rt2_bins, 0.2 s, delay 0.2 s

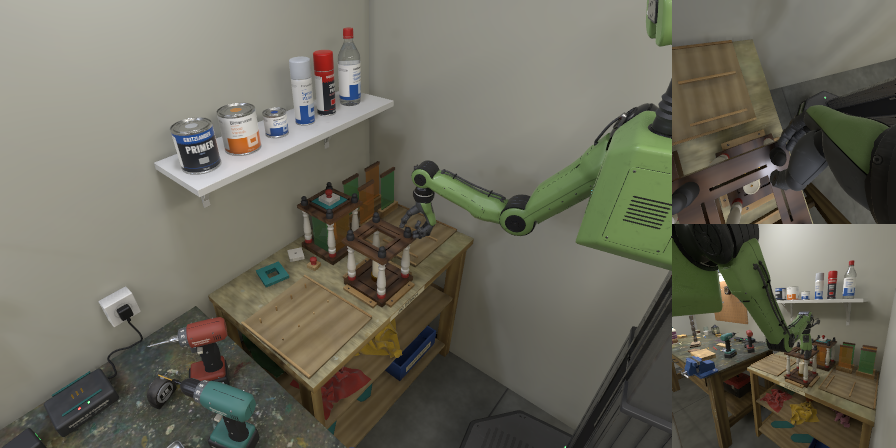R 591 -177 237, 54 27 -80, -70 -38 -61, 40, tips 15 19 124, 24 74 126, 6 75 126, -10 41 66. Base. Camera 141 854 1067, 48 -66 -58, -83 -56 -5

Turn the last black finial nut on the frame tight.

0 129 127 128 117 119 186 149 128 128 128 128 128 128 128 128 128 128 128 128 128 128 128
